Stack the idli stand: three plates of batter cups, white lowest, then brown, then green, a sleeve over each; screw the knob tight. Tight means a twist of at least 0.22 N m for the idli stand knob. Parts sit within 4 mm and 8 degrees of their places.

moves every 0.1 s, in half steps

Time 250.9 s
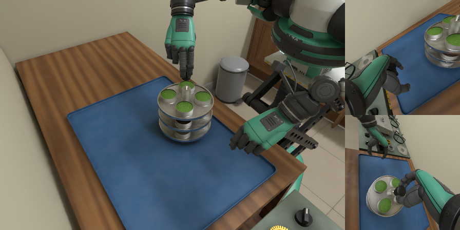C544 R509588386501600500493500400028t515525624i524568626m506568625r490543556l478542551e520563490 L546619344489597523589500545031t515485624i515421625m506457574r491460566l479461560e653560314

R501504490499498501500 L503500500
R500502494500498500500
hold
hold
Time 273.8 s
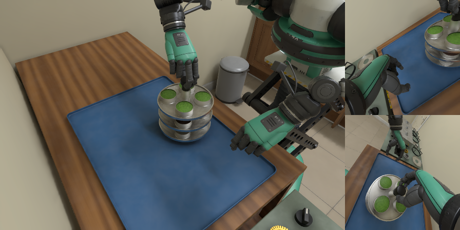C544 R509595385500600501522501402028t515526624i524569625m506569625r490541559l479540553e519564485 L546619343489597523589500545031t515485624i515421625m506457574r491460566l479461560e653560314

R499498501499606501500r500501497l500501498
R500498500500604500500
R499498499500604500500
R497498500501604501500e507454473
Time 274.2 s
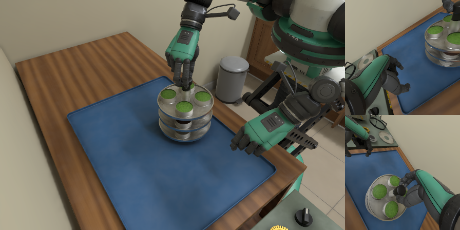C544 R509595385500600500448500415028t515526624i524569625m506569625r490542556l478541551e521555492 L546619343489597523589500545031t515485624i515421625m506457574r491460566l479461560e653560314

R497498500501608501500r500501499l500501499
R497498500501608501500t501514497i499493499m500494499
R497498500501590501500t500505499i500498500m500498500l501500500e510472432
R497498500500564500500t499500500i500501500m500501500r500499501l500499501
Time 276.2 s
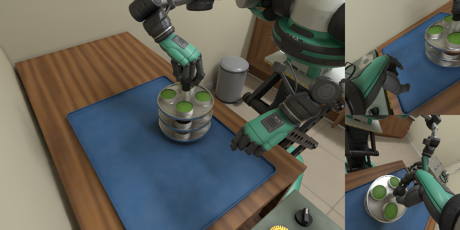C544 R509595384501600500589499455029t514523625i524568626m506568626r490540566l479539559e523563463 L546619343489597523589500545031t515485624i515421625m506457574r491460566l479461560e653560314

R497502503503568503500t501506498i499500499m500500499r500501498l500500499
R497502503501596501500t502514496i499497498m500497498r500500497l500500497e479502605
R499500501499592501500t503516495i499494498m500493497
R500500500499566501500t502514496i499492498r500500497
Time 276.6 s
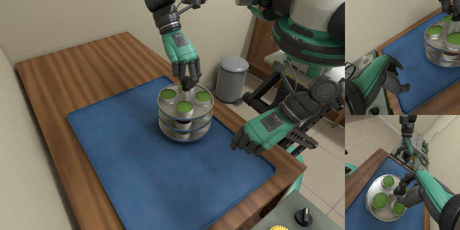C544 R509595385500600500553500415028t514526624i524570625m506570625r490540564l479539557e520564480 L546619344489597523589500545031t515485624i515421625m506457574r491460566l479461560e653560314

R500500500500546500500t502514496i498490498m500490497r500500497l501501498
R500498500500538500500l501501498
R500498500499536501500r500500497l501501498
R500498500499536501500t502516496i499492498r500500497l500500498e502482527
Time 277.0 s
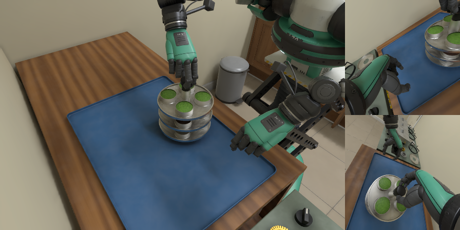C544 R509595385500600500521500402028t515525624i524568625m507568625r491540560l479540554e520562487 L546619343489597523589499545031t515485624i515421625m506457574r491460566l479461560e653560314

R499498501500546500500
R499500501501570501500r500501497l500500498
R499500501501590501500
R499498501501600501500
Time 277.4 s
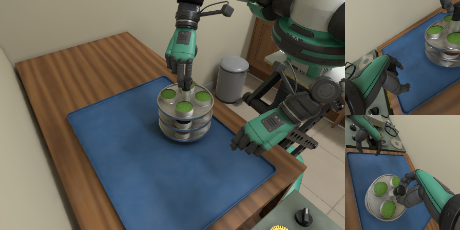C544 R509595385500600500467500406028t515526624i524569625m507569625r491541557l479540552e521556492 L546619343489597523589500545031t515485624i515421625m506457574r491460566l479461560e653560314

R499498501500602500500r499501499l500501499e507456476
R500498500500606500500
R499498499501610501500t501514497i499493499m499493498e511458430
R499498499501594501500t500506499i500497499m500497499
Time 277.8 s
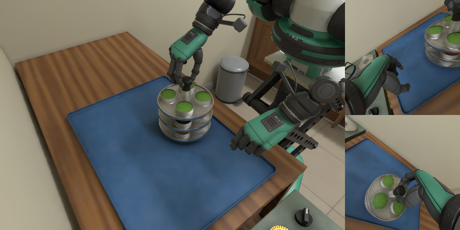C544 R509595385501600500414501448028t515525624i524568625m507568625r490541557l479541552e522547483 L546619343489597523589500545031t515485624i515421625m506457574r491460566l479461560e653560314

R499498501501568501500t500501500i500501500m500501500r501499500l500499501
R499498501500516500500t500500499i500502500m500502500
R499498501500462500500t500501500i499500500m501500500
R499500501500422497500t501501500i500501500m500501500e490520560
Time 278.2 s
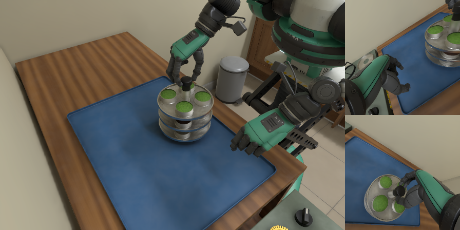C544 R509595385500600501411500455032t515522624i524569625m507569625r491540557l478540552e523546480 L546619343489597523590500545031t515485624i515421625m506457574r491460566l479461560e653559314

R500500500500398497500t500499500i500503500m500503500
R501502501499392499500t500497499i500506500m500505500e493534562
R500500500496396499500t500496499
R501498499497398497500t500497500i500503500m500503500r500500502l501500501
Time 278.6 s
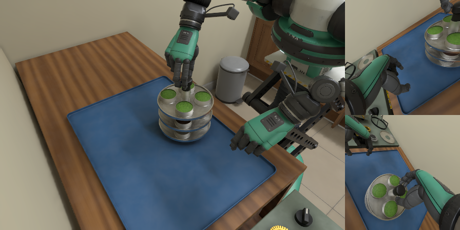C544 R509595385500600501458501409039t515520624i524574625m507574625r491540557l478540552e521553491 L546619344489597523589500545031t515485624i515421625m506457574r491460566l479461560e653559314

R501500499497400497500l500500502
R499500499497400497500r499500505l500499505
R499500499497394497500
R501500499497388497500l500499504e501524424
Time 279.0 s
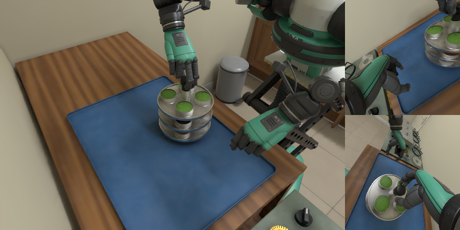C544 R508595385500600501532501405041t515519624i524575625m507575625r490540561l478539557e520562485 L546619344489597523589500545031t515485624i515421625m506457574r491460566l479461560e653559314

R501500499497386500500r500500502l501499502
R501498499497394500500t500503500i500497500m500497500r500500504l501500502
R503498500499416499500t500509500i500491500m500491500
R503498500500444500500t500511500i500488500m500489500
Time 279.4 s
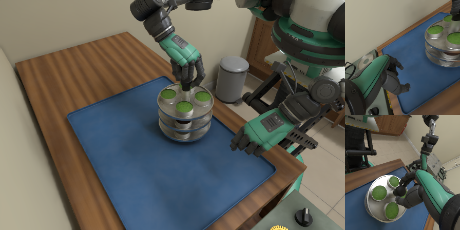C544 R509595385501600499590499457032t516523624i524570625m507570625r490540566l479539559e522564465 L546619343489597523589500545031t515485624i515421625m506457574r491460566l479461560e653560314

R500498500501472501500t500510500i500489500m500489500
Rt499503499i499501499m499500499
Rt500510497i499499498m499498497r500500497l500500498
Rt500517495i498496498m499495497
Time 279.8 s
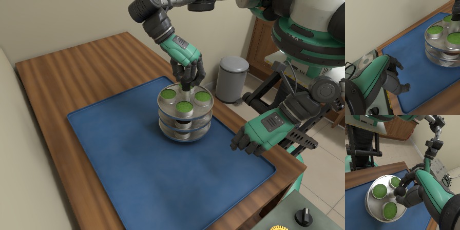C544 R509595385500600500593500464029t516525624i524569625m506570625r490540565l479539558e524563460 L546619343489597523589500545031t515485624i515421625m506457574r491460566l479461560e653560314

Rt501516496r500500497l501500497
Ri499492498m500491497r500500497
Rt500515496i499491498m500490497r500500497l501501498
Rl500500498
Rr500500497l500500498
hold
Rt500516496r500501497l500501498
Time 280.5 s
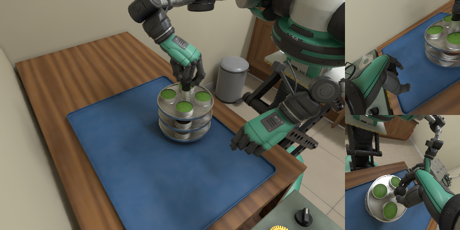C544 R509595385500600500593500464028t516525624i524568625m506569625r490540559l479540554e524563460 L546619343489597523589500545031t515485624i515421625m506457574r491460566l479461560e653560314

hold
R500498500500520500500
R500498500500548500500r499501498l500501498e481502563
R500498500501578501500
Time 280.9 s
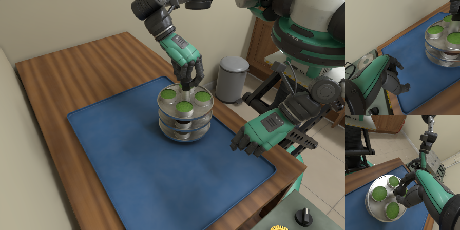C544 R509595385500600500582500443028t515525624i524568625m506569625r490541557l478541552e522563466 L546619343489597523589500545031t515485624i515421625m506457574r491460566l479461560e653560314

R499498501501598501500
R497498500499608501500r500502499l500501499e488488605
R497498500499612501500
R497498500499610501500
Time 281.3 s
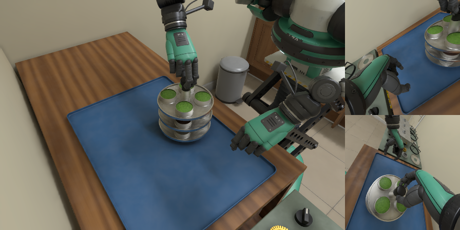C544 R509595385500600501527501404028t515525624i524568625m506569625r490543556l478542551e520561486 L546619343489597523589500545031t515485624i515421625m506457574r491460566l479461560e653560314

R497498500499604501500
R497498500500602503500e509450520
R497498500501602501500
R497498500500604500500e509448470
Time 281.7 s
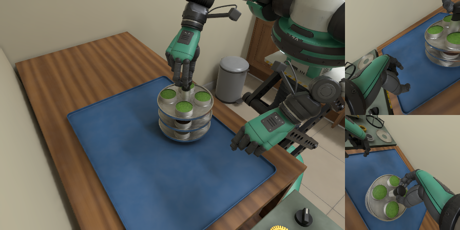C544 R509595385500600500453500412028t515525624i524568625m506569625r490543556l478542551e521552491 L546619343489597523589500545031t515485624i515421625m506457574r491460566l479461560e653560314

R497498500500606500500
R497498503501600501500t500510498i499496499m500495499
R499498501501580501500t500502500i500499500m500499500
R499498501501544501500t500499500i500501500m500501500
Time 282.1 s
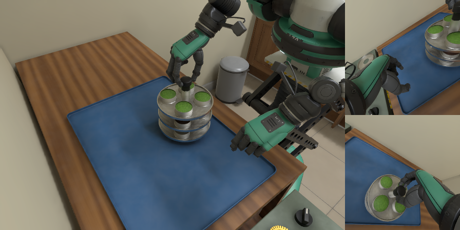C544 R509595384500600500406500467030t515524625i524568625m506569625r490543556l478542551e523545480 L546619343489597523589499545031t515485624i515421625m506457574r491460566l479461560e653560314

R499498501500488500500t500499500i500502500m500502500e500498508
R500498503499442499500t500501500i500501500m500500499
R500500503500410497500t500501500i500501500m500501500
R501500501500394497500t500496499i500505500m500505500r500499501l500500501e490538560
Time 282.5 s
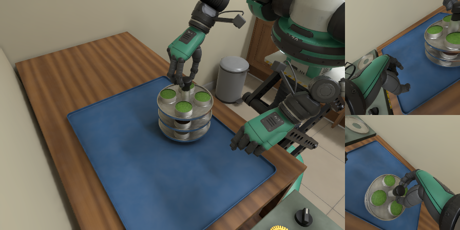C544 R508595385501600501430501429032t515523625i524571625m506570625r490543556l478542551e522547486 L546619344489597523590500545031t515485624i515421625m506457574r491460566l479461560e653560314

R501500499499392499500i500506500r500498504l500498503
R501500499496396499500t500496500l501497504
R501500499496398499500i500502500r500498507l501499504e493540502
R500500500496398499500r500500504l501498503
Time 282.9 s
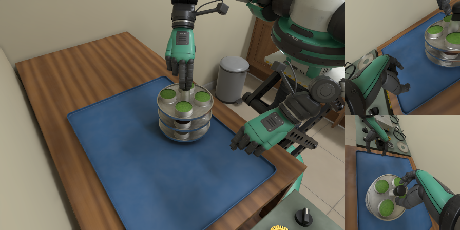C544 R509595385500600501499501400042t515518624i524576625m506575625r490540561l478540555e520556491 L546619343489597523589500545031t515485624i515421625m506457574r491460566l479461560e653560314

R500498500497394497500r500500503l501498503
R501500499499392499500r500500502l501499503
R501500499499390499500r500500502
R501500499499392499500t500503500i500498500m500498500r500500503l500501502e515504389
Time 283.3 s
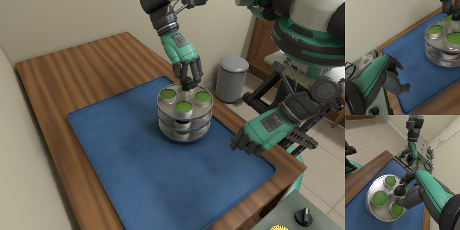C544 R508595385500600500571500430042t515518624i524576625m506575625r490541564l479539558e520563477 L546619343489597523589500545031t515485624i515421625m506457574r491460566l479461560e653560314

R501498499499410499500t500508500i500493500m500493500
R501496499500438500500t500512500i500489500m500488500l500500501
R501498501501490501500t500511500i500489500m500488500
R501500501501542501500t500502499i499501500m500501500
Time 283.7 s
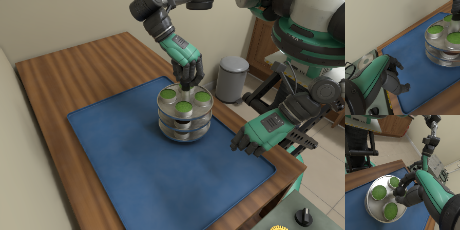C544 R509595385501600500590499456029t515523625i524567626m506567626r490541566l479539559e523563463 L546619343489597523589500545031t515485624i515421625m506457574r491460566l479461560e653560314

R497502503501580501500t500510497i499501499m500500498r500500498l500501498e478500592
R497502503501602501500t502517495i499499499m500496497r500500497l501500497
R500500500500610503500i499495499m500493497
R500498500499612501500t502516496i499491498m499490497r500500497l501501497e499470588
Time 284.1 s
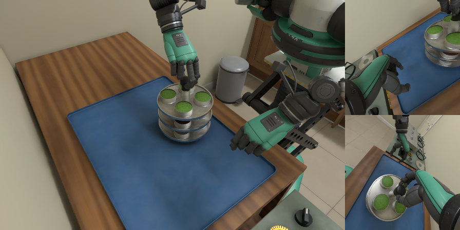C544 R508595385500600501542501409029t515526624i524570625m507570625r490541564l479539557e520562483 L546619344489597523589500545031t515485624i515421625m506457574r491460566l479461560e653560314

R500498500499606501500m499490497r500500497l501500498
R500498500499600501500l500500498
R500498500500598500500r500500497l500500498
R500498500500600500500e510450490
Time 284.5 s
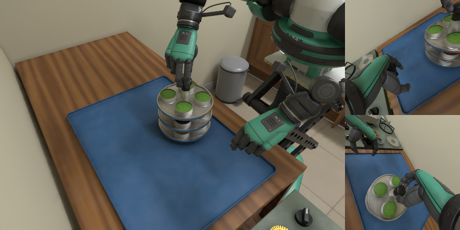C544 R509595385501600500459500409028t515526624i524569625m506569625r490540560l479540554e521553492 L546619343489597523589500545031t515485624i515421625m506457574r491460566l479461560e653560314

R500498500501602501500t502516496r500501497l500501498
R500498500501608501500e512454442
R499498499501600501500t501509498i499496499m500495498r500500499
R499496499500578503500t500501500i500499500m500499500r500499501l500500501
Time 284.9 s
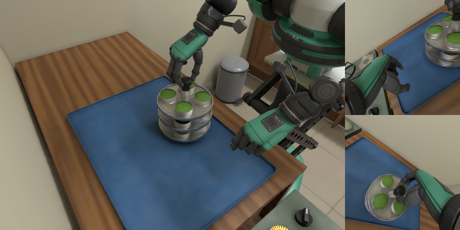C544 R509595385500600500409500459029t515525624i524569625m506569625r490541558l479540552e523544482 L546619343489597523589500545031t515485624i515421625m506457574r491460566l479461560e653560314

Rt500499500i500501500m500501500
R499498501500484500500t500499500i500502500m500502500e500496514
R500500503500438497500t500501500i500501500m500501500
R500500503500408497500t500501500i500501500m500501500
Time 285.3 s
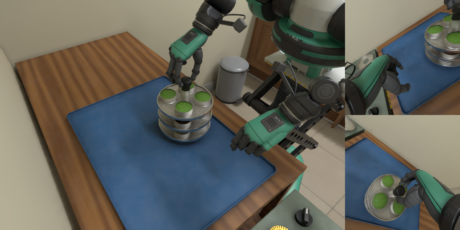C544 R509595385500600501418501442032t516523625i524571625m506570625r490540559l478540553e523544483 L546619343489597523589500545031t515485624i515421625m506457574r491460566l479461560e653560314

R501500501499394499500t499495499i500505500m500505500r500500501l500499501
R500500500499396499500i500506500r500500502l500500502e491540541
R500500500497400497500t500495500l500500502
R501498499497402497500i500501500r500500502l500500502
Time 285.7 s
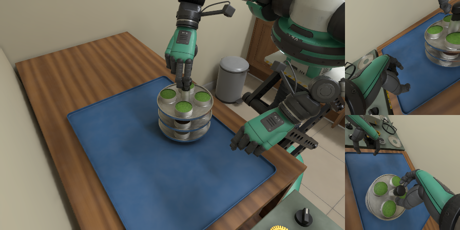C544 R509595385500600501480501402042t515518624i524576625m506575625r491540561l478540555e521552492 L546619343489597523589500545031t515485624i515421625m506457574r491460566l479461560e653560314

R499500499496402499500r500500502e490562479
R499500499497398497500l500500502
R500502500499394499500r500500502
R501500499499390499500r500500502l500500502
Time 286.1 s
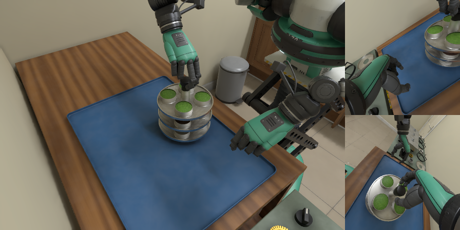C544 R508595385500600500554500416043t515518625i524575625m506575625r491540563l478540557e520563482 L546619344489597523589500545031t515485624i515421625m506457574r491460566l479461560e653560314

R501500499499390499500t500502500i500499500m500499500r500500503l501499503
R503500500499408499500t500508500i500493500m500493500l501499502
R503498500500434500500t500512500i500489500m500488500e523486425
R501498501500462500500t500512500i500489500m500488500
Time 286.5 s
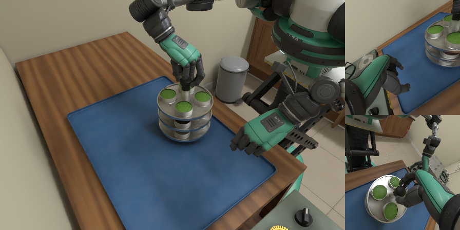C544 R509595385501600500591499458032t516523625i524570625m506570625r491540566l479539560e523563463 L546619343489597523589499545031t515485624i515421625m506457574r491460566l479461560e653560314

Rt500501499i500501500m500501500
Rt500508497i499502499m500501498r499500499l500500499
Rt500515495i499499498m500498497r500500497l500500497
Rt501517495i499495498m500494497l501500497
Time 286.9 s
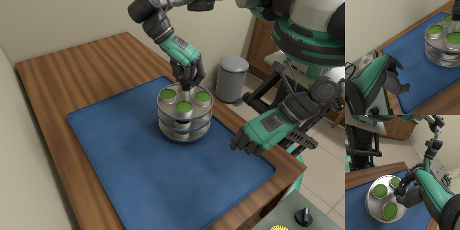C544 R508595385501600500593499463029t516525624i524569624m506569625r490540564l479539558e524563460 L546619343489597523589499545031t515485624i515421625m506457574r491460566l479461560e653560314

R501498499501522501500t501516496i499493499m500492498r500500497
R501498499500548503500r500500497l501501497
R500498500500574503500e478504587
R500498500500594500500r500500497
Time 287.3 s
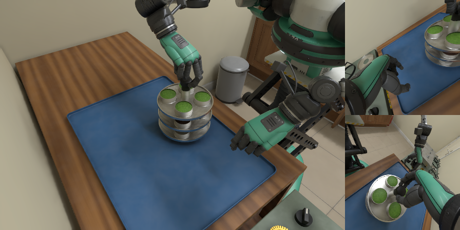C544 R509595385500600501571500429028t516525624i524568625m506569625r490540561l479540555e521564471 L546619344489597523589500545031t515485624i515421625m506457574r491460566l479461560e653560314

R500498500500602500500t500516496r500500497l500500498
R500500500500604500500e496478588
R499498501501602501500r500501498l500500498
R499498501501600501500
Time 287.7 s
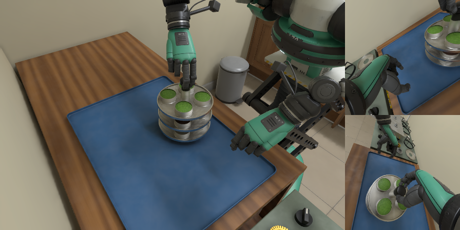C544 R509595385500600501512501401028t515526624i524568625m506569625r491540558l479540553e520560489 L546619343489597523589500545031t515485624i515421625m506457574r491460566l479461560e653560314

R497498500499600501500
R497498500500600500500t501515496r499501499l500501499e509450503
R499498501501600501500
R499498501501602501500t500514496
